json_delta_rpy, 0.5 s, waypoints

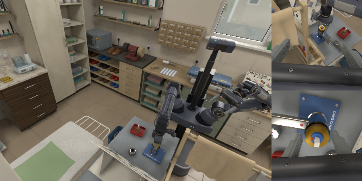R 627 -123 115, 0 0 -100, 97 25 0, 61. L 391 140 428, 65 -54 -53, -64 -77 0, 110. Base. Camera 1275 -1 993, -73 -37 -58, -51 86 9

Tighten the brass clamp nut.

{"right": {"rotation": {"roll": 0.0, "pitch": 0.1, "yaw": 60.9}}, "left": {"position": {"x": 0.1, "y": 0.1, "z": 0.0}}, "base": {"forward": 0.3, "left": 0.2, "turn_left": 0.0}}
